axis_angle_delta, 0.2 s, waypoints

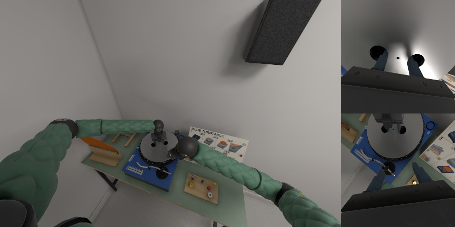R 526 55 316, 36 30 -88, 64 -77 0, 75. L 695 195 142, 0 0 -100, 34 -94 0, 50. Base. Head 9 39. Camera 151 16 923, 77 12 -63, 16 -99 0

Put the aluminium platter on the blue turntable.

right position: 0.0 0.0 0.0; rotation: -0.64 0.77 0.05 0.1
left position: 0.1 0.1 -0.2; rotation: 0.95 0.19 0.23 0.2; gripper: 4.0
base: 0.0 0.0 0.0
head: -0.1 0.0
